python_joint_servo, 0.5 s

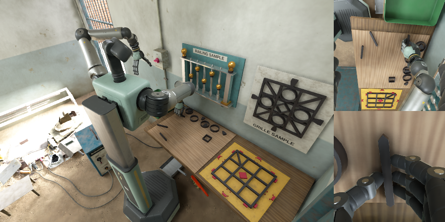R joints 75 -1 -109 53 -66 -2 -27, 571 -2 27, 0 0 -100, -99 13 0, 9, tips 0 -16 145, 23 10 147, 0 11 147, -23 11 147. L joints -17 135 40 119 -64 45 -33, 444 246 488, 5 -18 -98, 98 -17 8, 126, tips 0 76 145, 23 -74 147, 0 -74 147, -23 -74 147. Torso joints 840. Base. Camera -403 -732 1058, 57 53 -63, 61 -78 -10
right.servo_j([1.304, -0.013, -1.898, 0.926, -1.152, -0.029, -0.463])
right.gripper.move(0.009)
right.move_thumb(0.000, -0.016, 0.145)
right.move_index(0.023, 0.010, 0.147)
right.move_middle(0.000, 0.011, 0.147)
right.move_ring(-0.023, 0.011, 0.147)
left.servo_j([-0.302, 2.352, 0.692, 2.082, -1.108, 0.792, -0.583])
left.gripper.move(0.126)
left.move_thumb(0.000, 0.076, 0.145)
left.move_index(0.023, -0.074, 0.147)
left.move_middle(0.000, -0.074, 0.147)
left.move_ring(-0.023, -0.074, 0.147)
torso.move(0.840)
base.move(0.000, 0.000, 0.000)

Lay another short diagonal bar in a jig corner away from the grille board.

right.servo_j([1.329, 0.003, -1.881, 0.967, -1.178, -0.032, -0.445])
right.gripper.move(0.000)
right.move_thumb(0.000, -0.002, 0.139)
right.move_index(0.023, 0.005, 0.144)
right.move_middle(0.000, 0.006, 0.144)
right.move_ring(-0.023, 0.005, 0.144)
left.servo_j([-0.300, 2.351, 0.692, 2.084, -1.109, 0.792, -0.583])
